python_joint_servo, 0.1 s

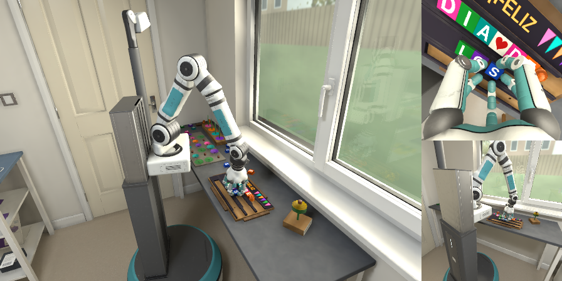R joints 29 24 132 14 32 54, 380 -137 41, -5 18 -98, -10 -98 -17, 38, tips 0 -27 147, 26 -9 147, 16 22 147, -16 22 147, -26 -9 146. Torso joints 647. Base. Camera 197 -1101 776, 7 90 -42, 99 -10 -6
arm.servo_j([0.503, 0.412, 2.310, 0.252, 0.559, 0.938])
arm.gripper.move(0.038)
arm.move_thumb(0.000, -0.027, 0.147)
arm.move_index(0.026, -0.009, 0.147)
arm.move_middle(0.016, 0.022, 0.147)
arm.move_ring(-0.016, 0.022, 0.147)
arm.move_little(-0.026, -0.009, 0.146)
torso.move(0.647)
base.move(0.000, 0.000, 0.000)

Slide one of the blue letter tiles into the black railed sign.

arm.servo_j([0.491, 0.404, 2.323, 0.263, 0.556, 0.940])
